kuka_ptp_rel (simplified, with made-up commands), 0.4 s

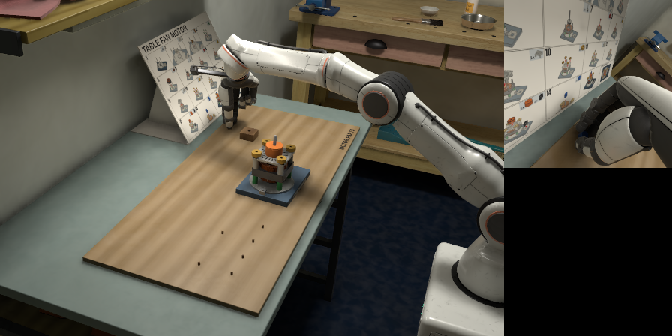R joints 14 56 40 -56 75 43, 837 -307 34, 1 -3 -100, 36 -93 4, 7, tips 22 51 177, 34 78 178, 9 80 178, -14 57 94, -30 56 85. Torso joints 335. Base. Camera 213 1103 766, 31 -81 -50, -92 -38 4

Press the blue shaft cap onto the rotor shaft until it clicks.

GRIP(0.0)
SET_thumb({thumb_x 1.4, thumb_y 9.1, thumb_z -3.7})
SET_index({index_x -0.8, index_y -1.7, index_z -2.2})
SET_middle({middle_x 0.1, middle_y -1.9, middle_z -2.8})
SET_ring({ring_x 0.1, ring_y -0.1, ring_z -3.9})
SET_little({little_x 0.7, little_y 0.0, little_z -4.1})
